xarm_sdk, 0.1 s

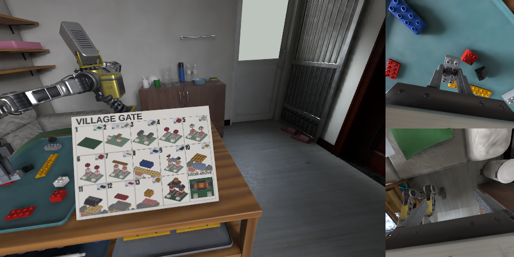R 281 -371 952, 0 0 -100, 0 -100 0, 110. L 101 753 840, 1 0 -100, 38 -93 0, 30. Base. Camera -519 1271 1210, -9 -89 -44, -99 12 -5
right.set_servo_cartesian([281.1, -370.5, 951.7, 180.0, 0.0, 0.0])
right.set_gripper_position(850)
left.set_servo_cartesian([101.4, 753.2, 840.4, 179.8, -0.4, 22.2])
left.set_gripper_position(235)
base.move(0.0, 0.0, 0.0)

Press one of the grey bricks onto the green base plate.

left.set_servo_cartesian([53.9, 724.1, 841.8, 179.7, -0.1, 28.2])
left.set_gripper_position(6)
base.move(0.1, 0.0, 0.0)
